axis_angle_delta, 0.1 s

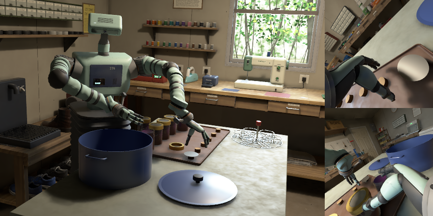R 489 70 134, 38 86 -34, 92 -40 0, 81, tips 13 -9 103, 20 88 105, 6 88 105. L 678 273 51, 0 -1 -100, -53 -85 0, 78, tips 13 6 105, 20 -85 105, 5 -85 106. Base. Camera 1987 -542 571, -88 42 -23, 42 90 5

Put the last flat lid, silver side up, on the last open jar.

right position: 0.5 -0.5 -0.2; rotation: 0.61 0.78 0.11 0.4; thumb: 0.0 0.0 0.0; index: 0.0 0.1 0.0; middle: 0.0 0.0 0.0
left position: 0.5 -0.5 -0.3; rotation: 0.69 0.72 0.01 0.4; gripper: 7.8; thumb: 0.0 0.0 0.0; index: 0.0 0.0 0.0; middle: 0.0 0.0 0.0
base: 2.9 -3.2 0.1
